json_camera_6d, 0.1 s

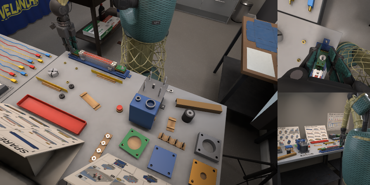R -403 -270 947, -8 62 78, 40 -70 59, 27. Base. Camera 668, 8 -62 -78
{"arm": {"position": [-0.403, -0.270, 0.947], "rotation": [-0.915, -0.357, 0.190, 0.396, -0.700, 0.594], "gripper": 0.027}, "base": [0.000, 0.000, 0.000]}

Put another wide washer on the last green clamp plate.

{"arm": {"position": [-0.402, -0.275, 0.942], "rotation": [-0.915, -0.357, 0.189, 0.396, -0.701, 0.593], "gripper": 0.027}, "base": [0.000, 0.000, 0.000]}
